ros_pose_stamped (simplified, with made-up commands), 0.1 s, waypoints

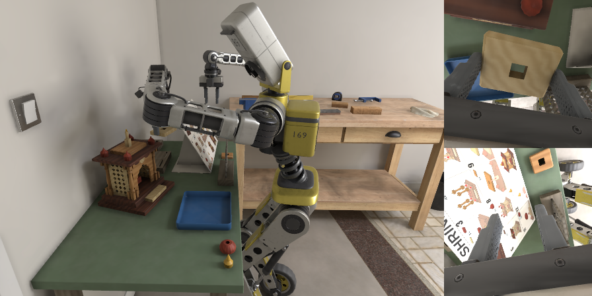R 370 -293 308, 0 0 -100, -99 -12 0, 42. L 446 83 281, -1 0 -100, -11 -99 0, 85. Base. Camera -61 1015 633, 26 -89 -39, -96 -28 0
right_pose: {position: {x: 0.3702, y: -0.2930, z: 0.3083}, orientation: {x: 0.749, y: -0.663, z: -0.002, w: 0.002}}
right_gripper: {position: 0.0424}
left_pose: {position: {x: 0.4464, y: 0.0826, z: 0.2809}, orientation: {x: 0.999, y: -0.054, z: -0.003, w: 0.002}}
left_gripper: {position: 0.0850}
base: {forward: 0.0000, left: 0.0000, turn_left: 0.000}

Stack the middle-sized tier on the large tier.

right_pose: {position: {x: 0.3701, y: -0.2933, z: 0.3083}, orientation: {x: 0.746, y: -0.666, z: -0.001, w: 0.001}}
left_pose: {position: {x: 0.4877, y: 0.1072, z: 0.3174}, orientation: {x: 0.997, y: -0.077, z: 0.000, w: -0.001}}
left_gripper: {position: 0.0750}
base: {forward: 0.0002, left: -0.0002, turn_left: 0.000}
